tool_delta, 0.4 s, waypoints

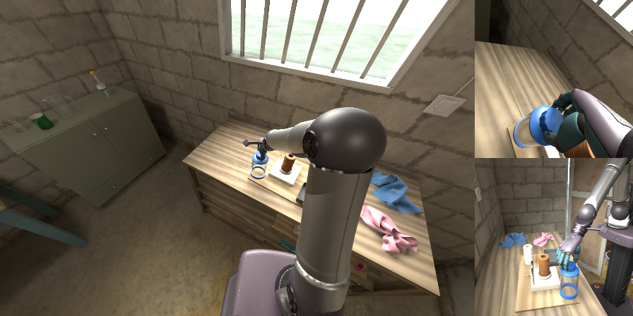R 121 597 548, 0 100 1, -2 -1 100, 41, tips 14 20 124, 21 77 125, 3 76 126, -13 68 122, -28 70 109. Base. Camera 796, 0 75 66, 100 0 0

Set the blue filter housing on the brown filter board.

R500500526500500500485t504540485i499473493m501485496r500500500l500500500
